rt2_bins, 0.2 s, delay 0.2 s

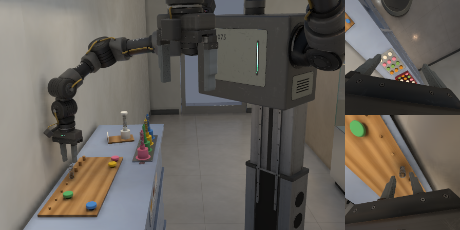R 470 -560 93, 1 -1 -100, 45 -89 1, 36. L 576 236 524, 0 0 -100, 0 100 0, 110. Base. Camera 1051 741 657, -63 -73 -28, -75 66 -3

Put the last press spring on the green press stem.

0 128 128 113 128 128 128 172 128 128 128 128 128 128 0 128 128 128
